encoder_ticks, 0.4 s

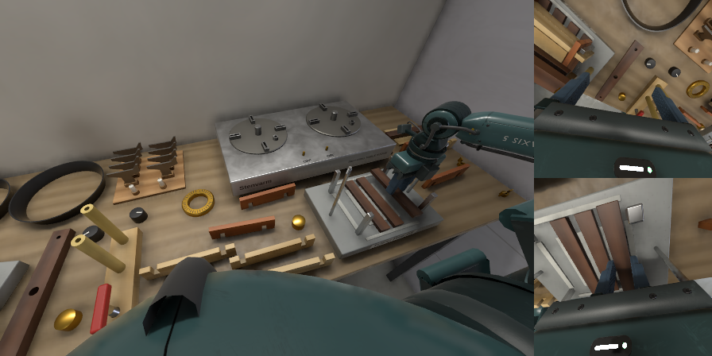R joints 88 93 -103 110 -94 77 17, 336 -470 880, -1 1 -100, 0 -100 -1, 27. L joints 123 69 -118 91 101 -93 38, 451 430 1038, 0 0 -100, 32 -95 0, 110. Torso joints 390. Base. Head -18 48. Camera 104 -24 1316, 64 -21 -74, -31 -95 0
3055,3106,877,3297,974,2919,2242,27,3444,2835,711,3087,3197,990,2486,110,390,0,0,2048,1843,2593

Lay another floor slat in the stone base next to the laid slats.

3037,3100,865,3291,965,2889,2244,0,3444,2835,710,3087,3197,990,2486,110,390,0,0,2048,1844,2593
